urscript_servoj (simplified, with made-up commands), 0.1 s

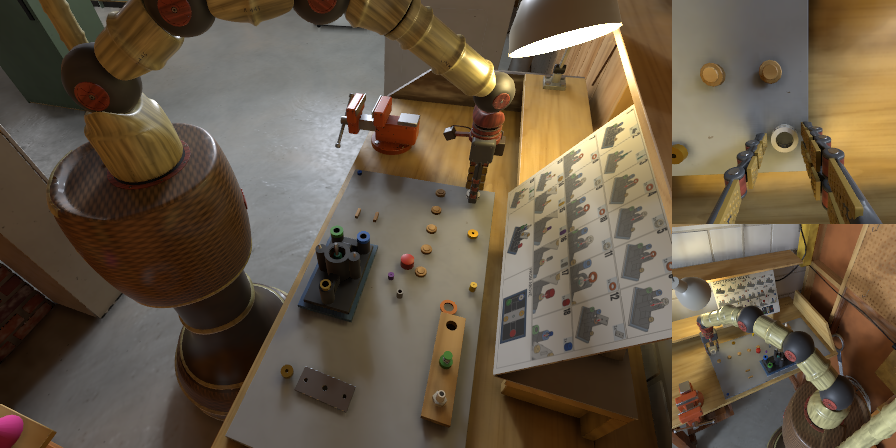R joints 15 58 23 48 -2 48 26, 786 -201 823, 3 -3 -100, 64 77 0, 44. Torso joints 294. Base. Camera 244 -775 1522, 17 65 -74, 94 -34 -8
servoj([0.2537, 1.0186, 0.3977, 0.8416, -0.0284, 0.8359, 0.4619])
rq_move(170)
set_torso([0.294])
set_base([0.000, 0.000, 0.0000])

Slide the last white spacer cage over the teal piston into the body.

servoj([0.2542, 1.0118, 0.4032, 0.8478, -0.0248, 0.8240, 0.4593])
rq_move(205)
